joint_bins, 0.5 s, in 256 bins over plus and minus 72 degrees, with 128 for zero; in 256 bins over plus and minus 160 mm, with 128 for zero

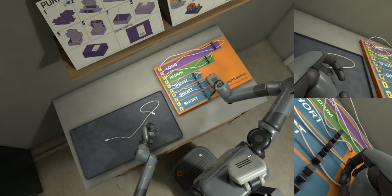R joints 76 97 -121 126 17 -49 97, 481 -391 26, -5 -21 -98, 97 -24 0, 0, tips 18 37 108, 24 51 110, 6 45 64, -14 43 56. L joints 23 74 -56 127 43 -16 95, 485 79 83, -12 -84 -53, -98 2 19, 10, tips 17 -28 107, 26 -64 109, 6 -44 75, -13 -40 67. Torso joints 649. Base. Camera 286 218 1508, 25 -14 -96, -63 -77 -5

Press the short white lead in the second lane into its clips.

128 127 129 127 129 128 129 1 128 128 128 128 128 128 128 128 128 128 128 128 128 128 128 128 128 128 128 27 128 128 128 128 128 128 128 128 128 128 128 128 128 128 128 128
